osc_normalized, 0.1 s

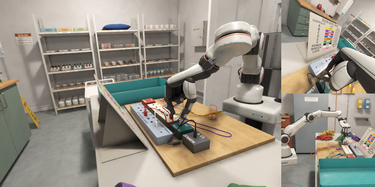R 800 40 145, 2 -8 -100, 21 -97 8, 10, tips 21 44 177, 22 89 178, 9 62 106, -14 57 94, -30 55 84. Base. Camera 1209 407 388, -53 -80 -29, -82 57 -6

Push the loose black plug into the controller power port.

[-0.008, -0.004, -0.025, -0.001, 0.001, -0.007, 0.91, -0.001, 0.028, -0.006, -0.002, -0.022, -0.007, 0.000, 0.000, 0.000, 0.000, 0.000, 0.000, 0.000, 0.000, 0.000, 0.000, 0.000, 0.000]
